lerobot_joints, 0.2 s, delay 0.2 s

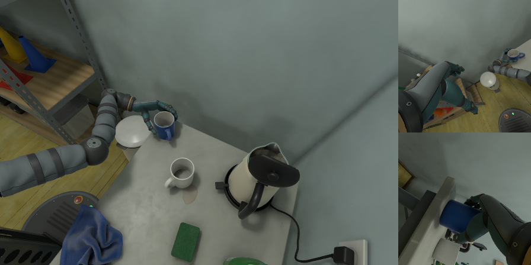R joints 64 27 -76 65 -1 -103 28, 540 -356 56, -31 -87 -38, 94 -34 -1, 86, tips 15 -2 124, 21 99 126, 4 100 126, -12 100 122, -28 96 107. L joints 160 -2 -90 55 118 -107 61, 317 -63 502, 0 0 -100, -100 0 0, 96, tips 15 12 123, 21 -106 124, 4 -106 125, -13 -107 122, -28 -104 102. Torso joints 599. Camera 174 -644 707, 51 19 -84, 44 -89 7
{"right_j1.pos": 63.6, "right_j2.pos": 26.9, "right_j3.pos": -76.2, "right_j4.pos": 64.7, "right_j5.pos": -1.0, "right_j6.pos": -103.4, "right_j7.pos": 27.5, "right_grip.pos": 90, "right_thumb_x.pos": 15.2, "right_thumb_y.pos": -1.8, "right_thumb_z.pos": 123.8, "right_index_x.pos": 21.4, "right_index_y.pos": 99.3, "right_index_z.pos": 125.5, "right_middle_x.pos": 4.3, "right_middle_y.pos": 99.7, "right_middle_z.pos": 125.6, "right_ring_x.pos": -12.3, "right_ring_y.pos": 99.5, "right_ring_z.pos": 121.9, "right_little_x.pos": -27.8, "right_little_y.pos": 95.5, "right_little_z.pos": 106.8, "left_j1.pos": 159.6, "left_j2.pos": -2.0, "left_j3.pos": -90.0, "left_j4.pos": 54.9, "left_j5.pos": 118.0, "left_j6.pos": -107.1, "left_j7.pos": 61.1, "left_grip.pos": 100, "left_thumb_x.pos": 15.0, "left_thumb_y.pos": 12.0, "left_thumb_z.pos": 123.1, "left_index_x.pos": 21.1, "left_index_y.pos": -105.6, "left_index_z.pos": 124.2, "left_middle_x.pos": 4.0, "left_middle_y.pos": -106.2, "left_middle_z.pos": 125.3, "left_ring_x.pos": -12.5, "left_ring_y.pos": -106.9, "left_ring_z.pos": 121.5, "left_little_x.pos": -28.2, "left_little_y.pos": -104.4, "left_little_z.pos": 102.2, "t1.pos": 598.7}

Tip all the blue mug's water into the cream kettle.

{"right_j1.pos": 63.8, "right_j2.pos": 26.3, "right_j3.pos": -76.2, "right_j4.pos": 64.2, "right_j5.pos": -1.1, "right_j6.pos": -103.6, "right_j7.pos": 27.4, "right_grip.pos": 100, "right_thumb_x.pos": 15.2, "right_thumb_y.pos": -12.8, "right_thumb_z.pos": 122.8, "right_index_x.pos": 21.5, "right_index_y.pos": 106.1, "right_index_z.pos": 124.1, "right_middle_x.pos": 4.4, "right_middle_y.pos": 106.0, "right_middle_z.pos": 125.5, "right_ring_x.pos": -12.3, "right_ring_y.pos": 106.5, "right_ring_z.pos": 122.0, "right_little_x.pos": -28.2, "right_little_y.pos": 104.9, "right_little_z.pos": 102.1, "left_j1.pos": 159.6, "left_j2.pos": -2.0, "left_j3.pos": -90.0, "left_j4.pos": 54.9, "left_j5.pos": 118.0, "left_j6.pos": -107.1, "left_j7.pos": 61.1, "left_grip.pos": 100, "left_thumb_x.pos": 15.0, "left_thumb_y.pos": 12.0, "left_thumb_z.pos": 123.1, "left_index_x.pos": 21.1, "left_index_y.pos": -105.6, "left_index_z.pos": 124.2, "left_middle_x.pos": 4.0, "left_middle_y.pos": -106.2, "left_middle_z.pos": 125.3, "left_ring_x.pos": -12.5, "left_ring_y.pos": -106.9, "left_ring_z.pos": 121.5, "left_little_x.pos": -28.2, "left_little_y.pos": -104.4, "left_little_z.pos": 102.2, "t1.pos": 598.6}
